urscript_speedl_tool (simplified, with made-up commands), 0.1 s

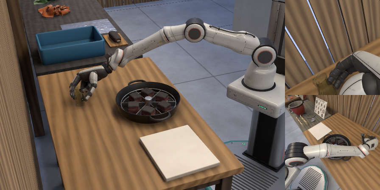R -341 994 1637, -29 58 -76, -93 0 37, 45, tips 22 32 177, 34 98 178, 9 98 179, -15 61 79, -32 59 72. Camera 1042, -1 52 85, 100 2 0

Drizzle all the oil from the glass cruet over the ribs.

speedl(in_tool([-0.003, 0.004, -0.003, 0.00, 0.00, 0.00]), a=5)
rq_move(164)
set_thumb([0.000, -0.010, 0.000])
set_index([0.001, 0.013, 0.001])
set_middle([0.000, 0.013, 0.000])
set_ring([0.000, 0.000, 0.000])
set_little([0.000, 0.000, 0.000])
